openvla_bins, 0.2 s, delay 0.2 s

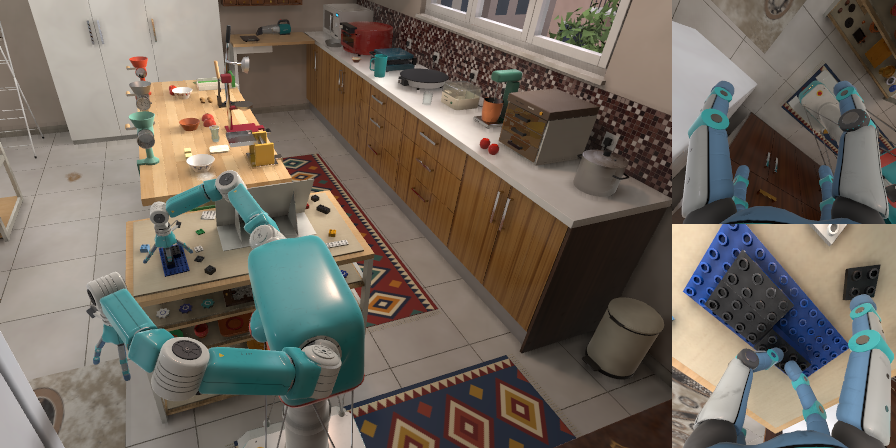R -670 134 1804, -5 82 58, 42 54 -73, 7, tips 0 -10 123, 86 0 116, 0 10 123, -90 0 114. L -530 330 1144, -4 83 55, -33 -53 78, 126, tips 0 73 123, 73 0 123, 0 -73 123, -73 0 123. Base. Camera 1202, 4 -83 -56

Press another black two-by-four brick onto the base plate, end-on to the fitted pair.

128 134 132 128 128 128 0 128 128 128 128 128 128 128 128 128 128 128 128 128 128 128 128 128 128 255 128 128 128 128 128 128 128 128 128 128 128 128 128 128 128
